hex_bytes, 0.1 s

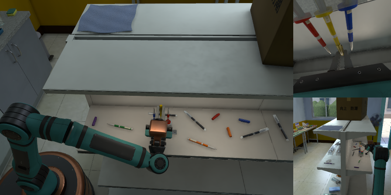R 32 757 608, 11 -48 87, -99 0 13, 12. Base. Camera 923, -3 74 67, 100 4 0

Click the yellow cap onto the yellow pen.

80E7FD7EC800800800FF2800800800
